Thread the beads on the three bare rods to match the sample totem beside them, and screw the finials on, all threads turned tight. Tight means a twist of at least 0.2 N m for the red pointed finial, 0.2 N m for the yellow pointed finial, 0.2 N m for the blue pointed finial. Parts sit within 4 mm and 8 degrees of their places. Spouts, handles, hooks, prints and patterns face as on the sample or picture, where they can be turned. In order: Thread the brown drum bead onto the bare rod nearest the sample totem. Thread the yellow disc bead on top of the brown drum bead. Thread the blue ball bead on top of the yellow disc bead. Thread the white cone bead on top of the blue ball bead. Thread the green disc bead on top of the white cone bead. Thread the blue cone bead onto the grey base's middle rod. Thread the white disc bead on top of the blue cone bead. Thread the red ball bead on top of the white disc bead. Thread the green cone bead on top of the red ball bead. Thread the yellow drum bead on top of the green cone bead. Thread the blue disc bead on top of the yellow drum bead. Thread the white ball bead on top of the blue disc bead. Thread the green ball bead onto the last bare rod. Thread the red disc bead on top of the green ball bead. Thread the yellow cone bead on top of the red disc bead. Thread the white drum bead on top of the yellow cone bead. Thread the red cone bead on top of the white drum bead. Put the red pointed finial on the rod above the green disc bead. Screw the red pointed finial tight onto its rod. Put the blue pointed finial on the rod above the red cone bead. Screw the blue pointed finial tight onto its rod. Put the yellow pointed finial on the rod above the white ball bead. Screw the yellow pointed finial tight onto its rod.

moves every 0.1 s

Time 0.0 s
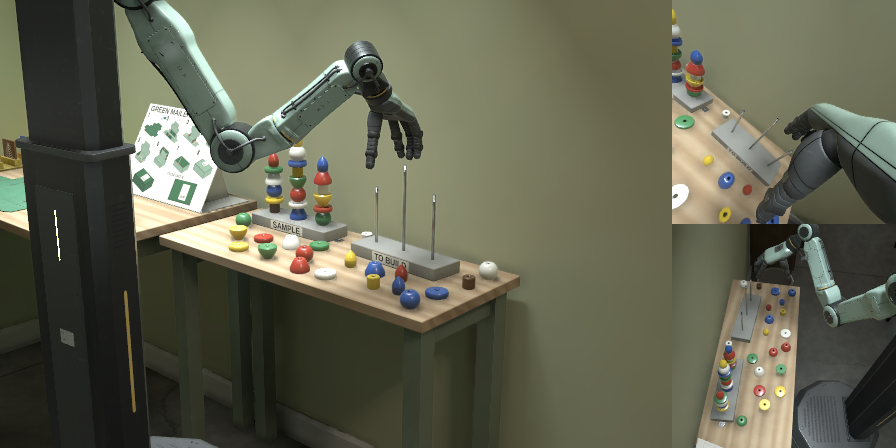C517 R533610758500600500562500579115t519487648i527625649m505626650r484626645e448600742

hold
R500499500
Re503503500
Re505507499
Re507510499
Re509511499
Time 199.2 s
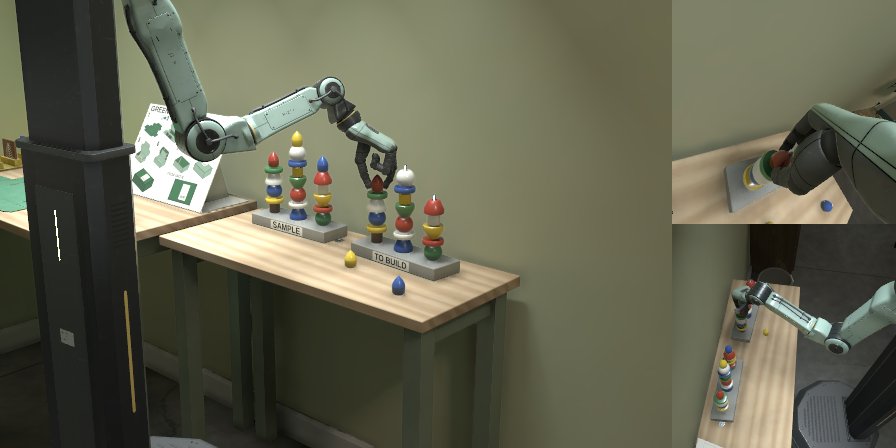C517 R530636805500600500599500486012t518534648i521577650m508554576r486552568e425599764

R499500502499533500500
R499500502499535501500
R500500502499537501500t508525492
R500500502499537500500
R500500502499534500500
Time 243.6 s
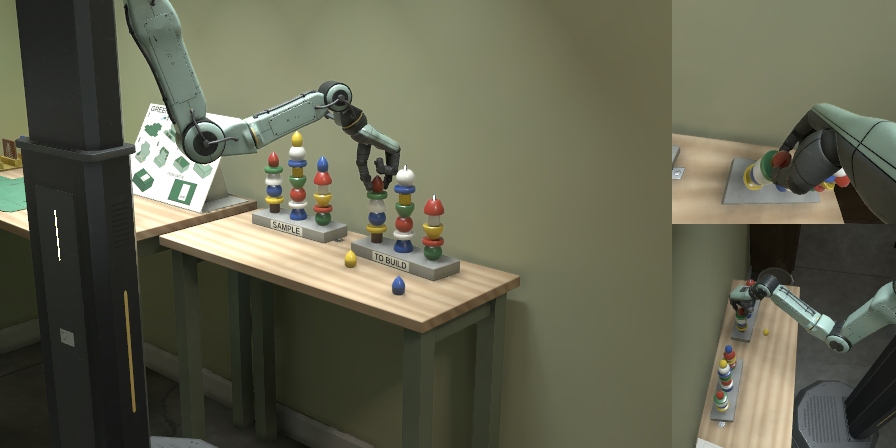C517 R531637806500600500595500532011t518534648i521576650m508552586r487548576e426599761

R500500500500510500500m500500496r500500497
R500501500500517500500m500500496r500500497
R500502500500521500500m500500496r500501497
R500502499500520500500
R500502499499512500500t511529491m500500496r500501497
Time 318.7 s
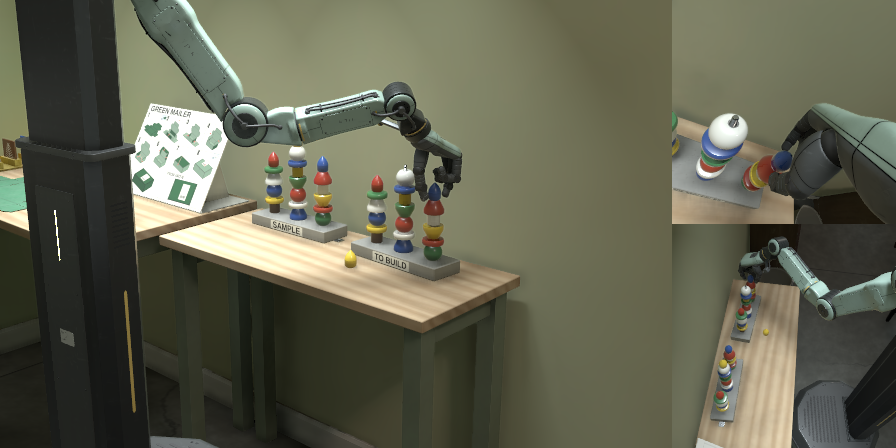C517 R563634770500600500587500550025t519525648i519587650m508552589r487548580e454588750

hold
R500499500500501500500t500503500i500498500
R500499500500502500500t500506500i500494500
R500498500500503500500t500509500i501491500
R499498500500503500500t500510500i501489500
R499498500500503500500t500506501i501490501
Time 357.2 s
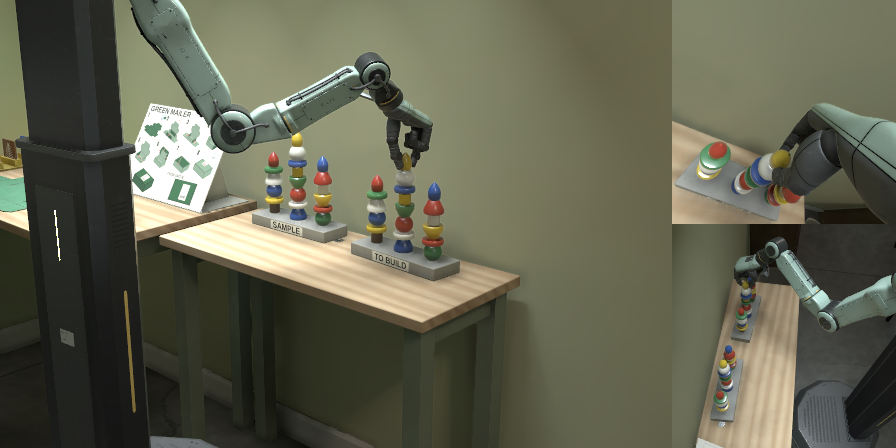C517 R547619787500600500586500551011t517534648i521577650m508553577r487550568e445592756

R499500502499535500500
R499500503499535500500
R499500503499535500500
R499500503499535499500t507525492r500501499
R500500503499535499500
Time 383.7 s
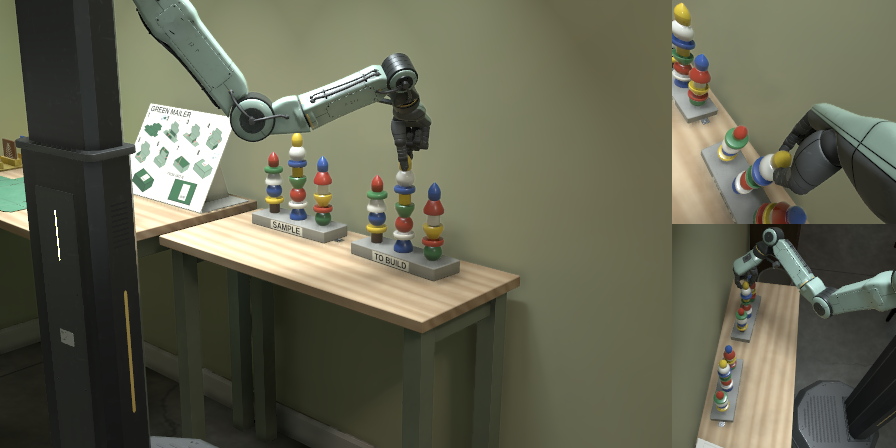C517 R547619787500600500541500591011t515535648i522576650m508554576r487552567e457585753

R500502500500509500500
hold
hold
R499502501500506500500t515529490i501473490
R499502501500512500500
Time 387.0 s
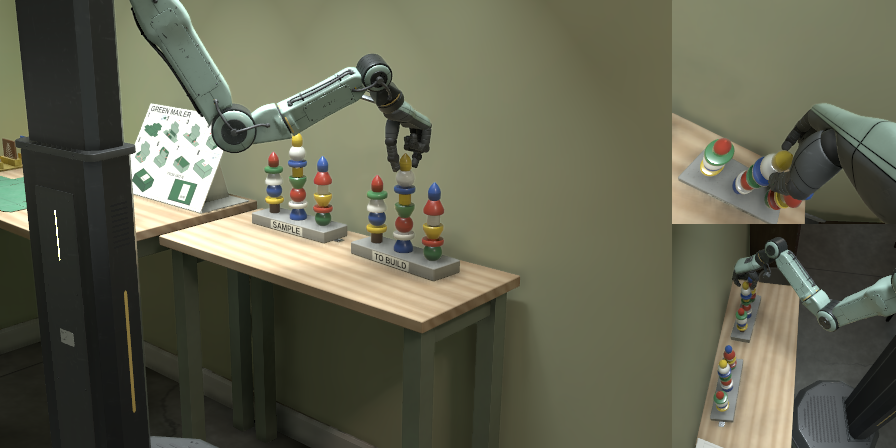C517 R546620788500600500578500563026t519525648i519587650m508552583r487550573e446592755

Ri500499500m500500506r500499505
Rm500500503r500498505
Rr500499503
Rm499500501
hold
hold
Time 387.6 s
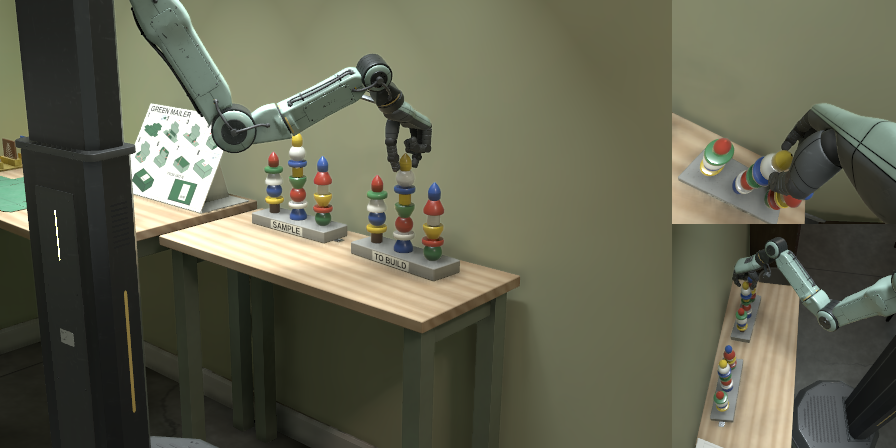C517 R546620788500600500578500563024t519526648i520587650m508552589r487548580e446592755

R500489500t500496500i500504500
R499477500t500492500i500508500
R496472497t500491500i500509500
R491473492
R481480482
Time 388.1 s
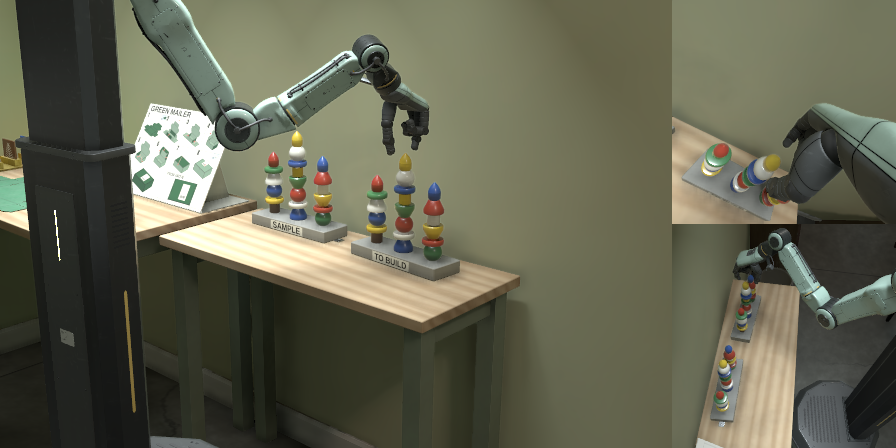C517 R544608785501600500578500563038t519517648i520596650m507552589r487548580e448591755

R470488473
R464495468t500499500
R463500467
R469502472
R478502480
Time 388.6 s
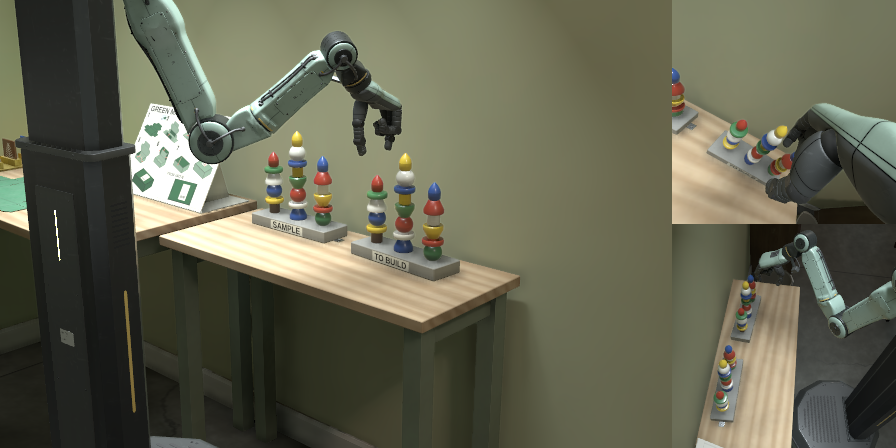C517 R526606769501600500578499563039t519516648i520596650m507552589r487548580e435597749

R489502490
hold
R500500500
R500500500
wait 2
R499500499
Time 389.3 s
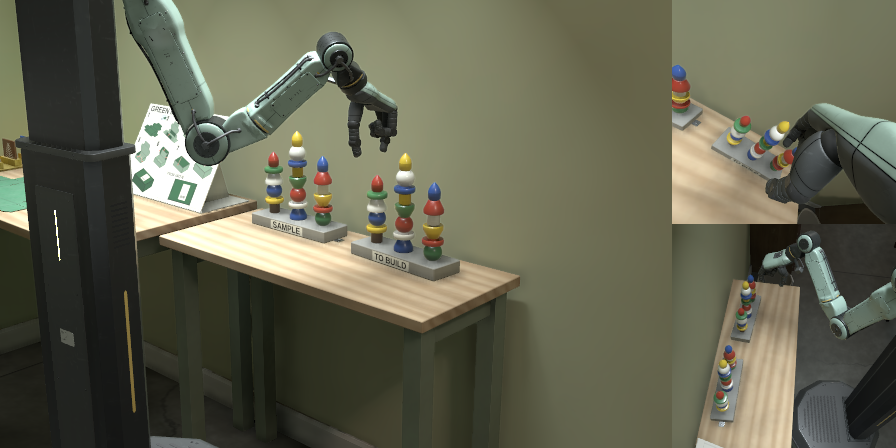C517 R524606768500600500578500563039t519516648i520596650m507552589r487548580e433598748

hold
hold
hold
hold
hold
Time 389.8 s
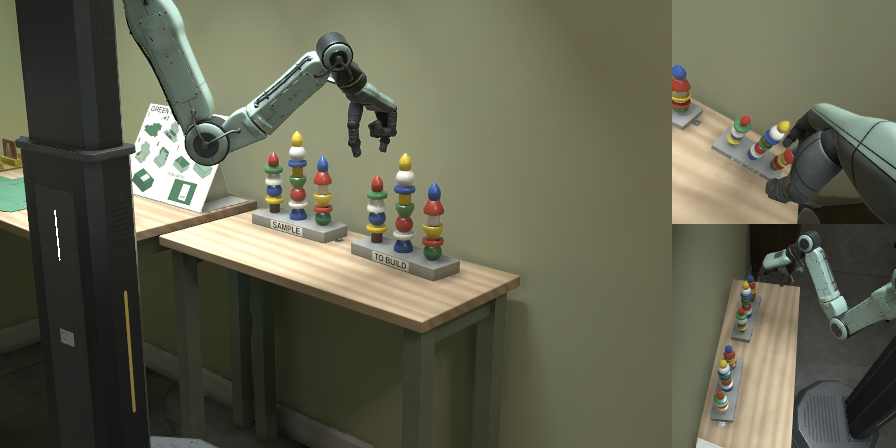C517 R524606767500600500578500563039t519516648i520596650m507552589r487548580e433598748

hold
hold
hold
hold
hold
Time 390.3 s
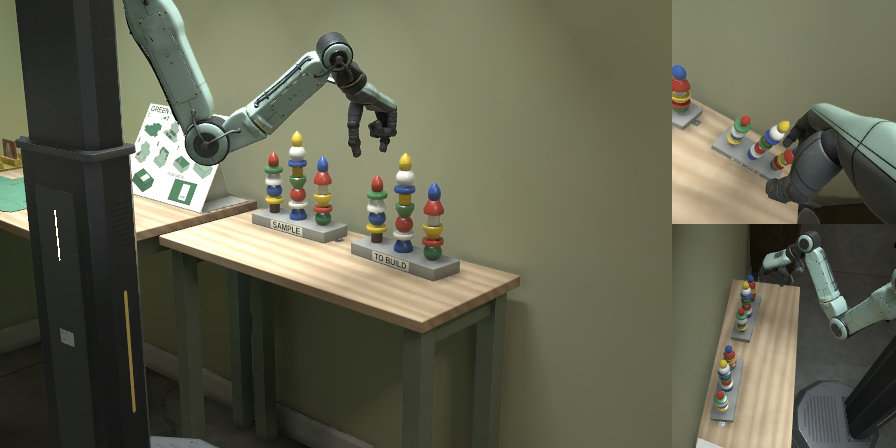C517 R524606767500600500578500563039t519516648i520596650m507552589r487548580e433598748

done
